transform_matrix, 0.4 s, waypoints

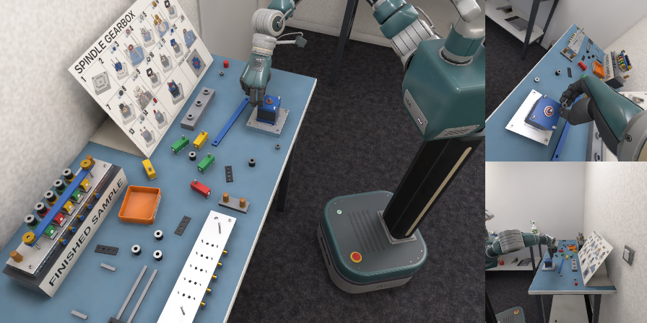R 515 -138 107, -2 1 -100, 51 86 0, 8, tips 16 36 124, 24 59 125, 5 58 125, -10 43 56, -22 41 51. Base. Camera 713 699 915, -11 -60 -79, -99 17 0
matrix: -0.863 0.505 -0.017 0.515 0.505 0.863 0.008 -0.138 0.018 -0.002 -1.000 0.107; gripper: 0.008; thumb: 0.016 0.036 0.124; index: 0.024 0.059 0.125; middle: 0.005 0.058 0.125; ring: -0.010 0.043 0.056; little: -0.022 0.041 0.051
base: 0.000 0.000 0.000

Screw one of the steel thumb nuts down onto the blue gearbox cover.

matrix: -0.998 0.068 -0.014 0.518 0.067 0.998 0.012 -0.139 0.015 0.011 -1.000 0.110; gripper: 0.012; thumb: 0.016 0.035 0.124; index: 0.024 0.061 0.125; middle: 0.005 0.060 0.125; little: -0.021 0.041 0.052
